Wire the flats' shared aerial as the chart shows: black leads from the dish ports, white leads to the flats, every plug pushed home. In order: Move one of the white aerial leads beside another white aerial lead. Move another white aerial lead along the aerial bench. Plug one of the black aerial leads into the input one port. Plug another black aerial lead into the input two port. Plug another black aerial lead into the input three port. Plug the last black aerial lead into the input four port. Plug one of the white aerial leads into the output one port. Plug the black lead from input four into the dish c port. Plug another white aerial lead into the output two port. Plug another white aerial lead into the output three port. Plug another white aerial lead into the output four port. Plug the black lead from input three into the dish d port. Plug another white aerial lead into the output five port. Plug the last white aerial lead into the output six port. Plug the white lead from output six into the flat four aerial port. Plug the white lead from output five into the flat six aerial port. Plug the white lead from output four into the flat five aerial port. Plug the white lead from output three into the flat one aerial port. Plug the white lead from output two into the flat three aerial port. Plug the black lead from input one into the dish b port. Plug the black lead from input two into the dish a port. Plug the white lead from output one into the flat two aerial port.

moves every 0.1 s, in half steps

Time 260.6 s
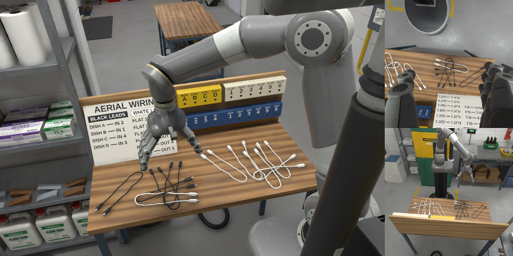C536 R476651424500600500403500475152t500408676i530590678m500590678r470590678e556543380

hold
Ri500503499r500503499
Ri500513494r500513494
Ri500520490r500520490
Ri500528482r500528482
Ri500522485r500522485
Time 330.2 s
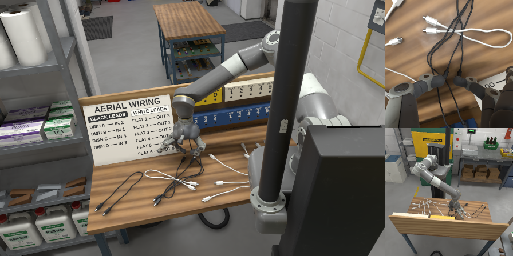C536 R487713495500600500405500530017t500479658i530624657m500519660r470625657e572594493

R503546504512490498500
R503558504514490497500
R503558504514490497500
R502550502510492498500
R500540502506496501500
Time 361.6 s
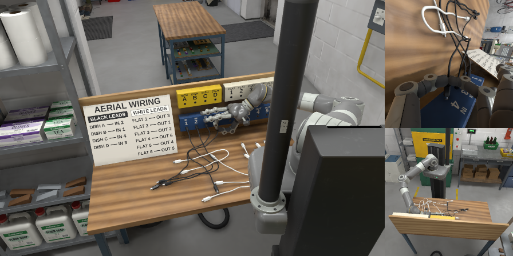C536 R522713538422560483442420484000t500487659i530611668m500508661r470611668e638652476

R502498512507512503500
R505496513509514502500
R505498515506514501500i500501499m500493496r500501499
R501500516i500502499
R502498518i500503498r500502498
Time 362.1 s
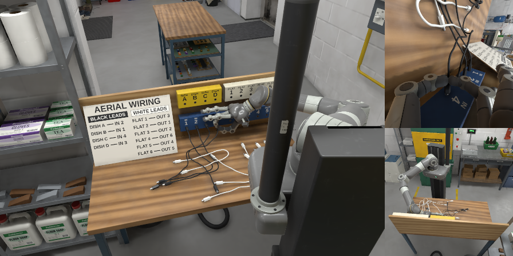C536 R522713540420560493441420487000t500487659i530611667m500508661r470611667e642653472

R500498522r500503498
R500498522m500492495
R502498518t500506496m500491494r500501500
Ri500499501m500490494r500499501
Rt500507496i500498501m500489494r500497502
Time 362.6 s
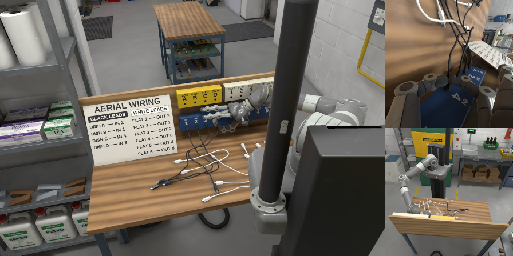C536 R522713543420560493441420487000t500486659i530614666m500509662r470614666e640653474

hold
R501500506t500508495i500497502m500488492r500498501
R502500502m500487492r500498501
R502500498t500509494i500497502m500486491r500497502
R501500496
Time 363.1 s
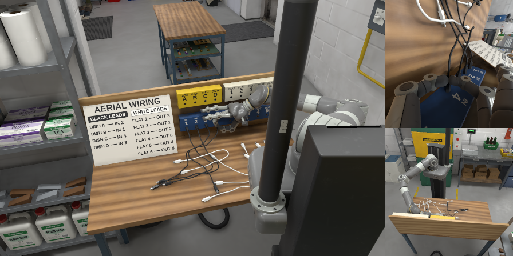C536 R522713542420560494441420487000t500487659i530610668m500509662r470610668e641653473

Rt500510494i500496502m500485490r500496502
Ri500496502m500484490r500496502
Rt500510493i500497502m500483489
Rt500511493i500497502r500498502
Rm500482488r500498502
Rt500508494i500501499m500486490r500501500
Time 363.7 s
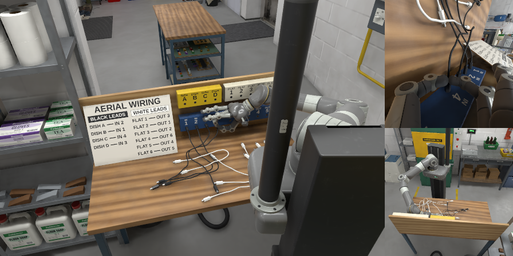C536 R522713542420560494441420487000t500487659i530604671m500509662r470605672e641653473

Rt500501497i500511493m500497495r500510493
Rt500494498i500519487m500508498r500518487
Rt500492499i500517488m500510499
Rt500491500i500511492m500511500r500511491
Rt500495501m500506501
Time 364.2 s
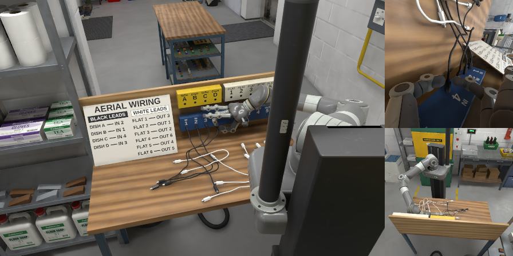C536 R522713542420560494441420487016t500479658i530624657m500518660r470623659e641653473

Rt500498500m500502500
R502500498
R511494494
R524484489
R531478484
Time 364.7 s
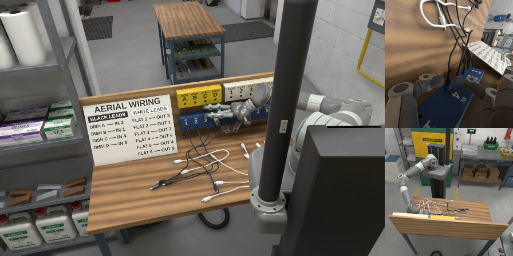C536 R526711540420560494441420487018t500478658i530624658m500519660r470624657e644652471

R530478478501498496500e529486480
R524484467503494485500
R515492452505486473500
R505498434507476462500
R499500414509466453500
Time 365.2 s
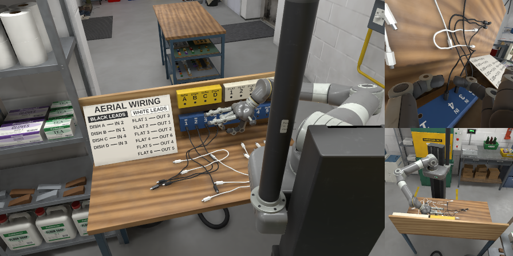C536 R531709526437577488427437474018t500478658i530624658m500519660r470624657e649637472

R497500405513454455500e458386547
R495502403517446460500e447404543
R491504404516440466500e441420540
R487506403515436473500e436430537
R485506403516434478500e433442534
